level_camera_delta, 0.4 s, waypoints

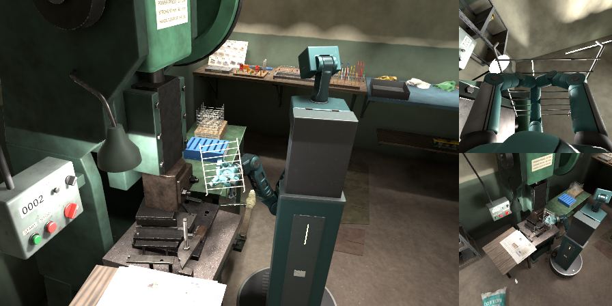R -23 622 978, -33 -43 -84, 73 -68 7, 1, tips 0 -8 137, 7 4 137, -9 5 137. Base. Camera 1754, 1 47 88, 100 -3 0

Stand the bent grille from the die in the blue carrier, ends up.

R500500501500500500499t500506495i491495492m509495493 B617500496
